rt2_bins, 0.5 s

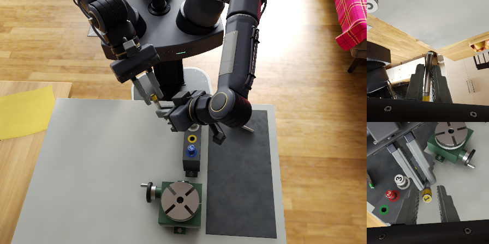R 514 -37 224, 56 32 -77, 45 -89 -4, 25. L 544 -16 194, -44 -65 -62, 69 -68 22, 10. Camera 957 19 874, -48 2 -88, 12 99 -5

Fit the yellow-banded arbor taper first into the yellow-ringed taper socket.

0 128 128 128 129 129 128 255 127 128 128 128 128 128 185
